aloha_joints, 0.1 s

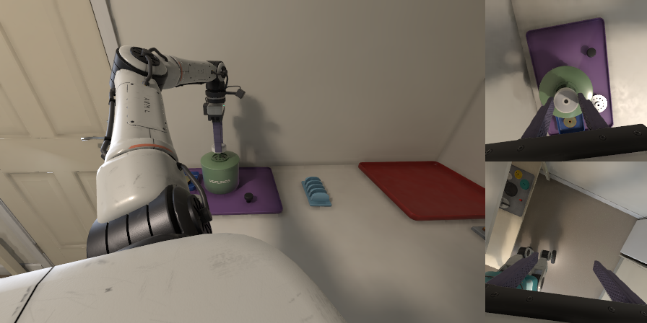R joints -11 136 37 90 -43 105 -153, 372 -334 401, 0 0 -100, 0 -100 0, 128. L joints 19 116 -46 57 -56 84 115, 204 766 189, 0 0 -100, -27 -96 0, 55. Torso joints 360. Base. Head 73 30. Camera 96 87 514, 25 83 -50, 96 -28 0
[0.330, 2.025, -0.808, 0.989, -0.974, 1.472, 1.998, 0.43, -0.197, 2.366, 0.653, 1.569, -0.759, 1.836, -2.677, 1.00, 0.360, 0.000, 0.000, 0.000, 1.282, 0.527]

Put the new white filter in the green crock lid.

[0.341, 2.017, -0.834, 1.006, -0.974, 1.445, 2.005, 0.36, -0.197, 2.365, 0.653, 1.570, -0.759, 1.836, -2.677, 1.00, 0.360, 0.000, 0.000, 0.000, 1.281, 0.528]
